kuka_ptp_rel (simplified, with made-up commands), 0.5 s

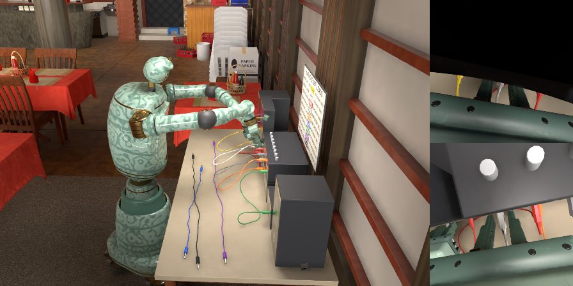R joints 112 10 -103 67 -121 85 -145, 671 -51 157, 39 -1 -92, 0 -100 1, 24. L joints 105 16 -110 70 -125 76 -141, 672 114 64, 39 9 -92, 0 -100 -9, 24. Torso joints 249. Base. Camera 503 -1851 1013, -4 90 -43, 100 4 0

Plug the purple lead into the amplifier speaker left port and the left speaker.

R: PTP_REL {A1 6.30, A2 7.70, A3 1.31, A4 14.72, A5 -2.42, A6 7.72, A7 7.55}
L: PTP_REL {A1 5.94, A2 2.38, A3 1.60, A4 7.49, A5 -0.94, A6 7.82, A7 4.29}
